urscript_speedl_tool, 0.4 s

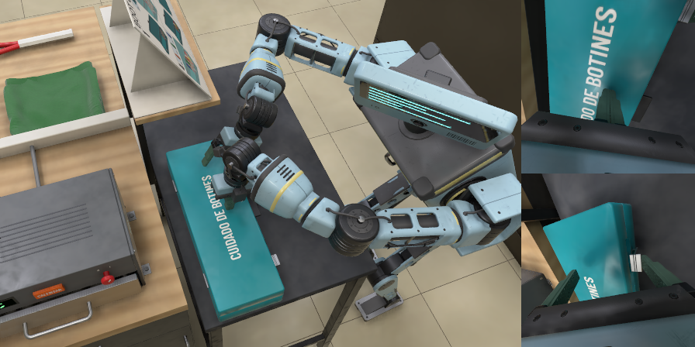R -51 1194 839, -46 87 -18, 81 49 31, 110. L -30 1186 696, -15 99 -6, 92 16 35, 0. Base. Camera 1278, 4 83 56, 100 -5 0

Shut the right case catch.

speedl(in_tool([-0.001, -0.011, 0.006, -0.01, 0.00, 0.00]), a=5) # right
rq_move(0) # right
speedl(in_tool([0.000, 0.000, 0.000, 0.00, 0.00, 0.00]), a=5) # left
rq_move(244) # left
set_base([0.000, 0.000, 0.000])
